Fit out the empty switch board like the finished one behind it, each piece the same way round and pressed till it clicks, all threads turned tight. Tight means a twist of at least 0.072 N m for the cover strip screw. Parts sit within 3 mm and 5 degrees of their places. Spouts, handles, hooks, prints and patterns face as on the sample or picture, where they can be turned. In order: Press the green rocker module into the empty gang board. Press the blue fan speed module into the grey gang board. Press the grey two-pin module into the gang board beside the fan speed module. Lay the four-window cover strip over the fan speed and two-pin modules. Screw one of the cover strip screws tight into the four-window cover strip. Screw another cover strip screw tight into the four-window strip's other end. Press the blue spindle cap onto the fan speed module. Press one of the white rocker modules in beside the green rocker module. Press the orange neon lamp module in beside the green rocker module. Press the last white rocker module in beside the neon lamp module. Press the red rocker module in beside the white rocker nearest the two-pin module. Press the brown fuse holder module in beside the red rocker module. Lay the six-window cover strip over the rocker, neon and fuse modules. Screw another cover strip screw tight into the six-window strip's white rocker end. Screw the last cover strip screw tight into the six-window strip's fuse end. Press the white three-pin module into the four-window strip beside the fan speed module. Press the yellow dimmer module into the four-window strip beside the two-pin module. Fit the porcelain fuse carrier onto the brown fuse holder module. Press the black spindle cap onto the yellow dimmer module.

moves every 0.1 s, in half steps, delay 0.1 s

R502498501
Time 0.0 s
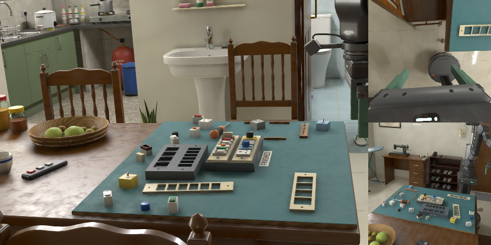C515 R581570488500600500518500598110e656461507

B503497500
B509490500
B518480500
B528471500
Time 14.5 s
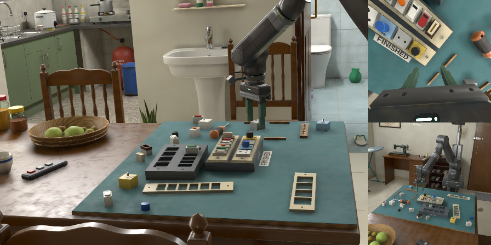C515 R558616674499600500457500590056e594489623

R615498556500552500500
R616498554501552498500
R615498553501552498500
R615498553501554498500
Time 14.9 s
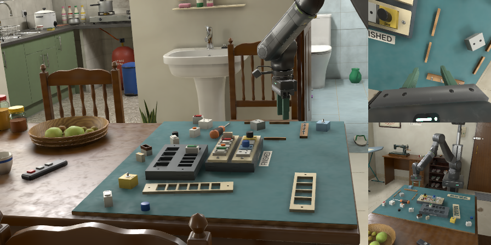C515 R582616687499600500495500600056e607487632

R612500553500552500500
R608500552500550500500
R593510545501542498500
R574528534500532497500
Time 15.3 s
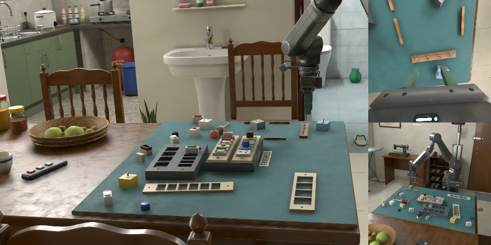C515 R606616699499600500534501594056e619487641

R550536522498522499500
R527526512500512500500
R510514503503506500500
hold
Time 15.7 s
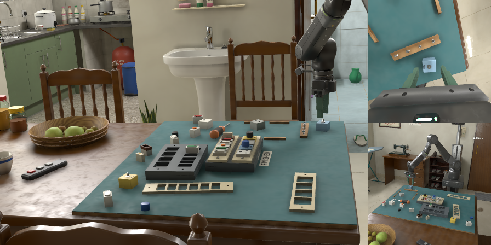C515 R618623705499600499550501586056e624491648

hold
hold
R501510496
R501524493
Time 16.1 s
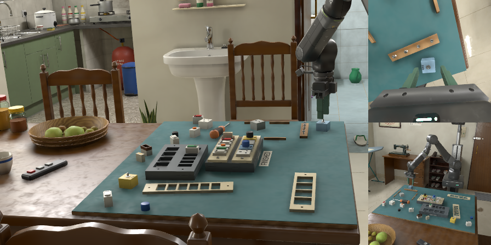C515 R618624705500600500551500586056e624492648

R502532494
R501530496
R501520496
R500510497
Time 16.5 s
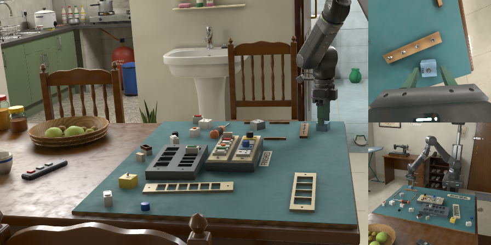C515 R618630704500600500551500586056e623495651

R501502498
R501500498
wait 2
R501498498500500500460
R501498498500500500460
R501498498500500500460
hold
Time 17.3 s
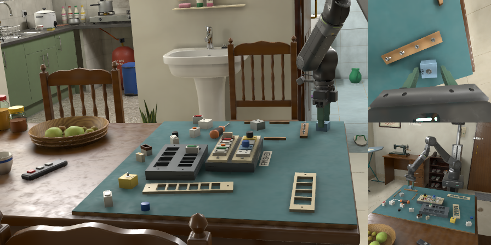C515 R618631704500600500551500586056e623496651

R500498497500500500460
R500500497500500500490
R500496497500500500490
R498492499500500500490
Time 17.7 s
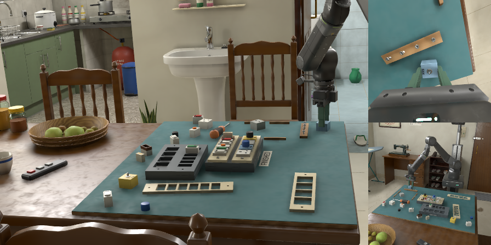C515 R618631704500600500551500586039e623496651

R488480492500504500500
R470460485500508500500
R447444476500514500500
R422434465500520500500
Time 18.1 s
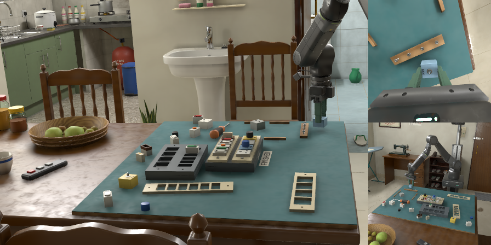C515 R614625702500600500555500584039e622493648

R404438455500524500500
R395450450500526500500
R392470451500528500500
R391486452499528502500
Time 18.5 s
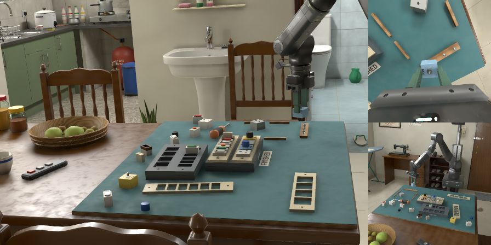C515 R593614692500600500569499572039e614485636

R393494453499528502500
R394498452499528502500
R392498451502528501500
R392498451502528501500
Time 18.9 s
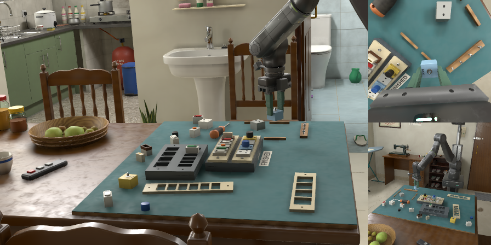C515 R570613682500600500583500556039e603486628

R392498451499528502500
R394498452499528502500
R394498452500528500500
R392498451500528500500
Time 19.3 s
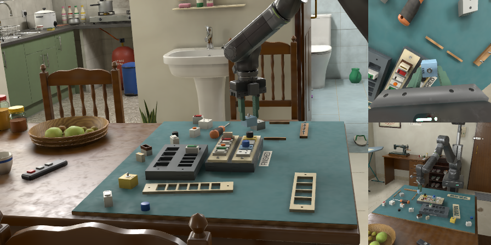C515 R546613672500600500593500537039e592490621

R392498451500528503500
R394498452500528503500
R395498450500528500500
R392498451500528500500
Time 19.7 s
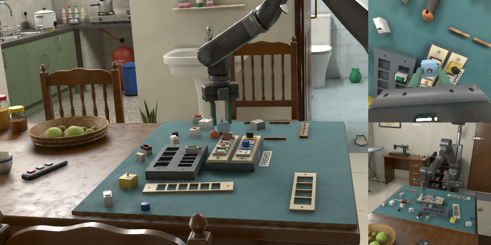C515 R523613661500600500599500517039e580497614

R392498451502528501500
R394498452500528503500
R398504453499526502500
R406514457500524500500
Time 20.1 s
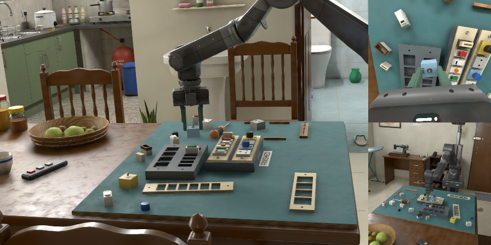C515 R499613651500600500600500496039e569507608

R419528463500520500500
R440540472500516503500
R462538483500510503500
R481524492499506502500
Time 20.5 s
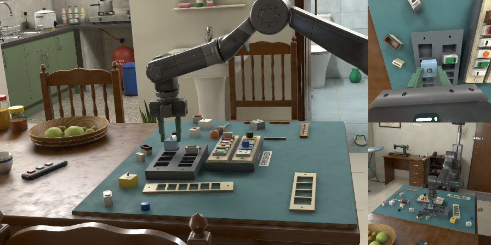C515 R484620643500600500598500482039e559523603

R494512495500502500500
R500504497
hold
hold
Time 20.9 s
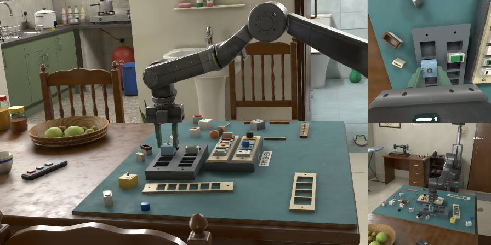C515 R482623643500600500598500481039e557527603

hold
R503498500506500500500
R503500500508500499500
R501504498508500499500
R501510498
R503514500
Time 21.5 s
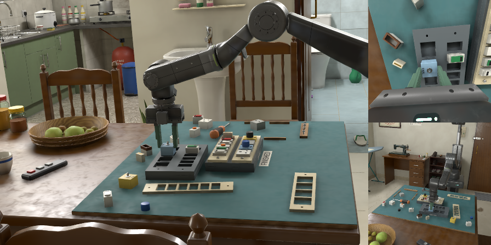C515 R482623643501600505598500481039e557527601

R503516500
R503522500
R502526501
R502530501
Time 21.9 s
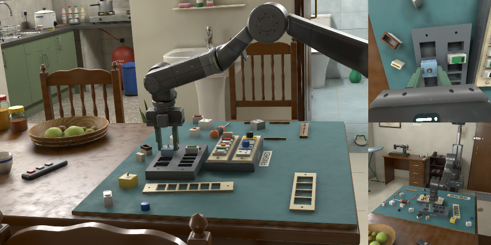C515 R482625642501600505598500481039e557528601

R502532501
R503534500
R503524500
R503520500
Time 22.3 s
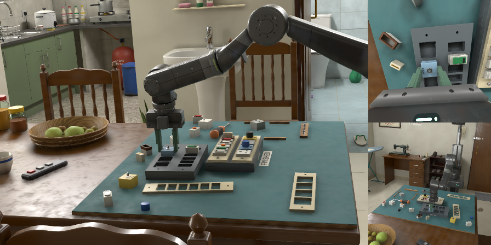C515 R482626643501600505598500481039e556530601

R503514500
R503508500
R503506500
R503504500
hold
